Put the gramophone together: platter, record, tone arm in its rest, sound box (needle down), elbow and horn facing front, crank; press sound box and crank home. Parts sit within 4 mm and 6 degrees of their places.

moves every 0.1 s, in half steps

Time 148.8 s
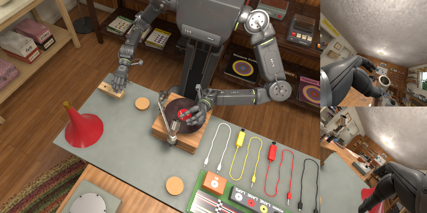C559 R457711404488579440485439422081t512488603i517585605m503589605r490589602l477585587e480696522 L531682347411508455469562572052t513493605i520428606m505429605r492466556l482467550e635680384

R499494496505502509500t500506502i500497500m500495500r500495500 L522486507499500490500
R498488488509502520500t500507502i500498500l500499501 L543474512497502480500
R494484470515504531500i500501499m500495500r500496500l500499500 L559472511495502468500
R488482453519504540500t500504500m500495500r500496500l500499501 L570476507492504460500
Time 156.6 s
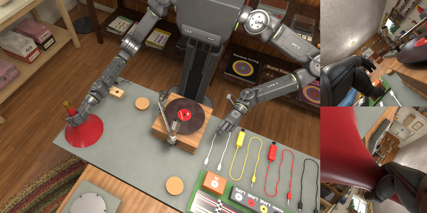C559 R400714361407518467533500406030t513513604i518565606m504546606r490546603l477555592e466693463 L575710347459579454552562559052t513493605i520428606m505429605r492466556l482467550e667651396

Rt501515498i500493499m500498498r500504500l500499500
Rt502528493i500486497m500496496
Rt503536488i500482495m500494495l500498500
Rt503533487i500484495m501491495l500496499
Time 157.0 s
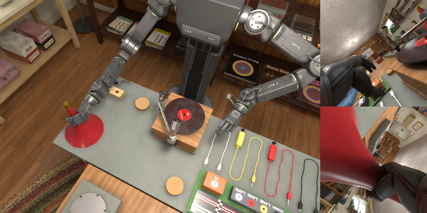C559 R400714361407518467533500406017t513521603i518558604m503543603r490549603l477555592e465692463 L575710347459579454552562559052t513493605i520428606m505429605r492466556l482467550e667651396

R501488502r500499499
R499470503498500501500t503528490i499488498r500498499l500495499
R499450503r500497499
R499438503
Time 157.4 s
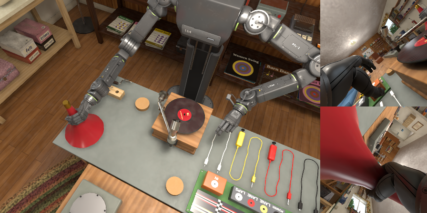C559 R400711361407517467533500406015t515522602i517557603m505543603r490548602l477552591e464691464 L575710347459579454552562560052t513493605i520428606m505429605r492466556l482467550e667651396

R501444504
R503462503t500529489i500486497m499493497r500501500l501498500
hold
hold
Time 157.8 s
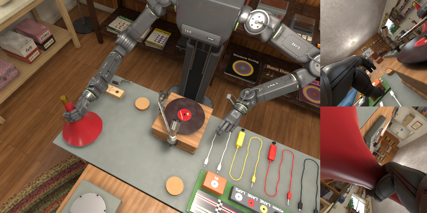C559 R400705361407517467533500406015t515522602i517558604m504542603r490547601l477552591e459689466 L575710347459579454552562559052t513493605i520428606m505429605r492466556l482467550e667651396

hold
Rm501495498r500499499
hold
hold
R504488501503496490500t499529489r500498500
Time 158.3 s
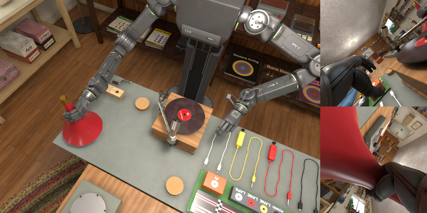C559 R400704361407517467533500406015t515522602i518557604m504542603r490547601l478552591e459688466 L575710347459579454552562559052t513493605i520428606m505429605r492466556l482467550e667651396

R509476501508492482500
R518466502513486472500
R525462506517482464500i499487497r500502501
R534458507521480457500
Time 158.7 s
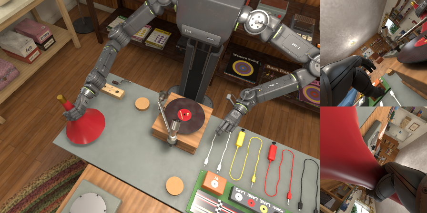C559 R403701360412529463539501408015t514522602i518557603m504543603r490545601l478552591e451679469 L575710347459579454552562559052t513493605i520428606m505429605r492466556l482467550e667651396

R542456510522480454500r500503501l501497499
R549454512522478454500
R558454513521478452500
R567450514521478452500t499529489r500499499l501499500
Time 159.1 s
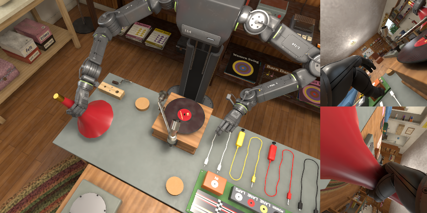C559 R410695361425552459549501413015t514522602i517557603m504543603r490548602l478551591e441664472 L575710347459579454552562559052t513493605i520428606m505429605r492466556l482467550e667651396

R575448514521478452500
R581446513521478452500
R588446513519478453500r500498499
R595446515519478453500
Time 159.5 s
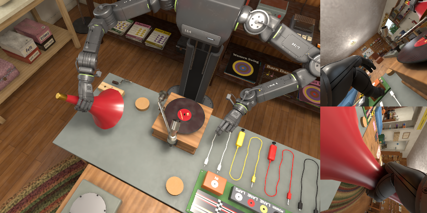C559 R420689363442570459556498417015t514522602i517557603m504543603r490547601l478552591e438655473 L575710347459579454552562559052t513493605i520428606m505429605r492466556l482467550e667651396

R601446515519478453500
R606448517519478453500
R610448516519478451500
R615450518519480451500
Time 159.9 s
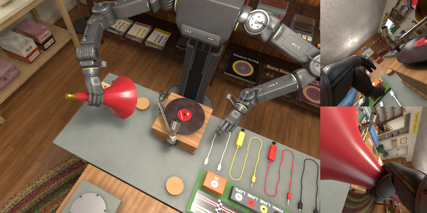C559 R438681365469587462565490424015t514522602i517557603m504543603r490545600l478552591e438652472 L575710347459579454552562559052t513493605i520428606m505429605r492466556l482467550e667651396

R619450519519480451500
R622452520519480453500
R626454521519478453500
R631454521519478451500
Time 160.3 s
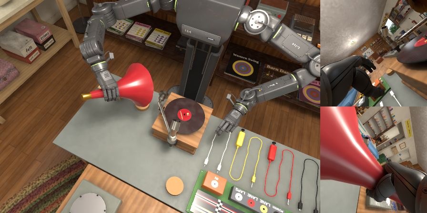C559 R457675368495595469569481430015t514522602i517557603m504543603r490545600l478552591e438652469 L575710347459579454552562559052t513493605i520428606m505429605r492466556l482467550e667651396

R635456522517478452500e508504474
R637458521517480452500
R640460522517480452500
R642462522519480451500t499528489m500495498
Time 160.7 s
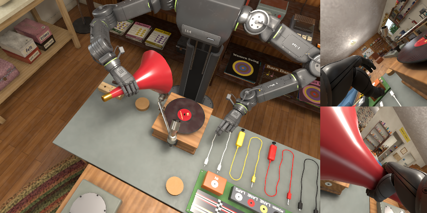C559 R479669372522595479570469436015t513522602i517557603m504543603r490545600l478552591e440652465 L575710347459579454552562560052t513493605i520428606m505429605r492466556l482467550e667651396

R644466523519480451500
R646468522517478452500
R645472520517478452500
R643476519516478450500e532538452
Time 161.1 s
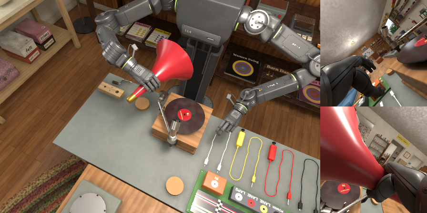C559 R502664375547588491568458440015t513522602i517557603m504543603r490545600l478552591e443657459 L575710347459579454552562560052t513493605i520428606m505429605r492466556l482467550e667651396

R640480518516480450500
R637484515514480450500
R629490511515480452500
R618498504515478452500
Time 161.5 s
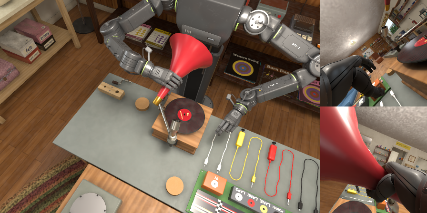C559 R524661378568573505562446443015t512522602i517557603m504543603r490545600l478552591e449664452 L575710347459579454552562560052t513493605i520428606m505429605r492466556l482467550e667651396

R603508497515478452500
R575516490512482457500
R550520486511484464500i501489498m500495499l500497499
R526516489506490476500
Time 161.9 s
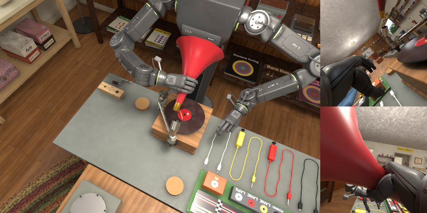C559 R538663377582555517554437445015t512522602i517557603m504543604r490545600l478552591e460675445 L575710347459579454552562560052t513493605i520428606m505429605r492466556l482467550e667651396

hold
hold
Rt501528490m500493497
hold
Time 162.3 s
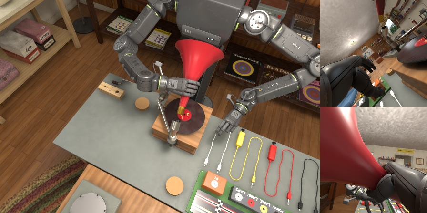C559 R540664376584550520552434445016t512522602i518557603m504543605r490545600l477551590e463677444 L575710347459579454552562560052t513493605i520428606m505429605r492466556l482467550e667651396

hold
R494510494504500505500
R490520484508500510500
R488526479508498512500
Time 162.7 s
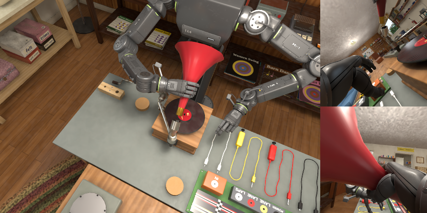C559 R539666374583552522554437444015t512522602i518557603m504543604r490545600l477551590e463677443 L575710347459579454552562560052t513493605i520428606m505429605r492466556l482467550e667651396

R488524479
R490518484504500505500
R492514490503500503500
R496508495506500500500
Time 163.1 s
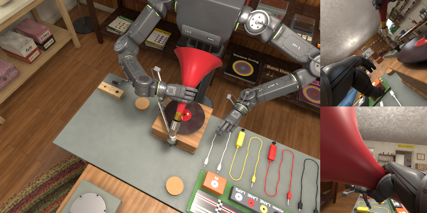C559 R537669372581554523556440443015t512522602i518557603m504543604r490545600l477551590e464676441 L575710347459579454552562560052t513493605i520428606m505429605r492466556l482467550e667651396

R496502495510500499500e502492493
R495494491515500495500
R493488486519500493500t502528490i499489498m500493497l500498500
R491486480521500493500
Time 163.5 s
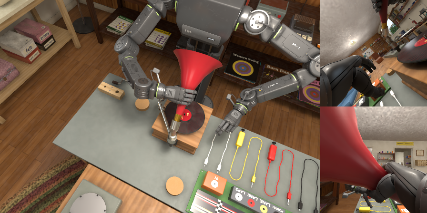C559 R537669370582549528555443438016t512522602i518557604m503543604r490545600l477552591e465675440 L575710347459579454552562560052t513493605i520428606m505429605r492466556l482467550e667651396

R490486478521502493500
R493490486515502495500
R495494493
hold
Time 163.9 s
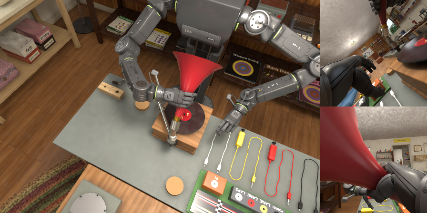C559 R536667367584545531553447434016t512522602i517557604m503543604r490545600l477551591e466674438 L575710347459579454552562560052t513493605i520428606m505429605r492466556l482467550e667651396

hold
hold
R499502492503500503500
R498508484507500508500
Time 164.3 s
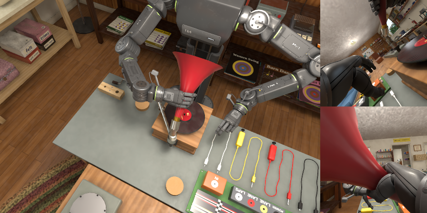C559 R536667367584545531553447433016t512522602i517557604m503543604r490545600l477551591e466673438 L575710347459579454552562560052t513493605i520428606m505429605r492466556l482467550e667651396

R501512478508502510500
R500514483504502511500
R504516494498502511500
R504516505493502509500
